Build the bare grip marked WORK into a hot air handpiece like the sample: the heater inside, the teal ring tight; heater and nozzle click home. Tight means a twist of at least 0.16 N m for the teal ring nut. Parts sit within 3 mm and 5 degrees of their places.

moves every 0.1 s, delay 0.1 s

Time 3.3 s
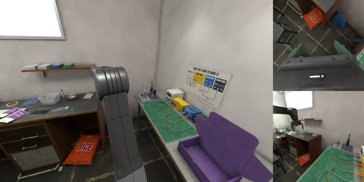C524 R431594432470592526549491587110e476527328 E502524

B568524510
B569524510
B569524510
B569524510
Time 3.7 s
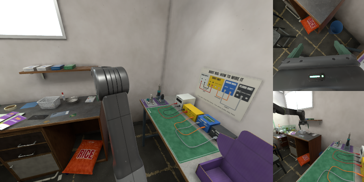C524 R431594432470592526549491587110e476527328 E502524

B568523509
B567523509
B566523509
B564522509
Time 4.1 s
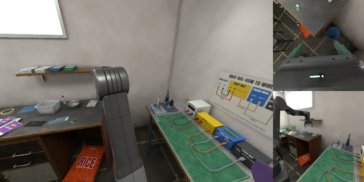C524 R431594432470592526549491587110e476527328 E502524

B562521509
B559520509
B555519508
B552518507
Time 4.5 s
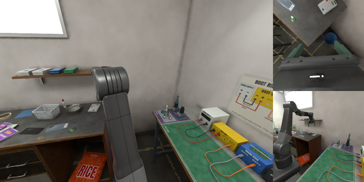C524 R431594432470592526549491587110e476527328 E502524

B548517507
B544515507
B540514506
B536512505
